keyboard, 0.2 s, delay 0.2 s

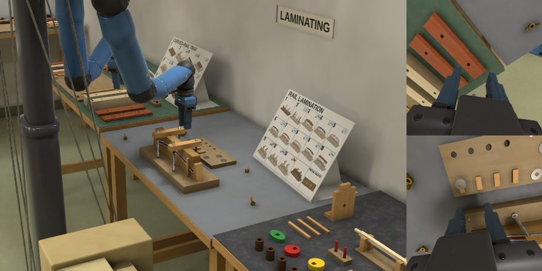R -66 826 2258, 0 100 -1, 47 -1 -88, 34. L -356 737 2522, 4 99 9, -40 10 -91, 44. Base. Camera 935, 0 36 93, 100 -1 0

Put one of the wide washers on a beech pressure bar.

R> d4 f11 w9
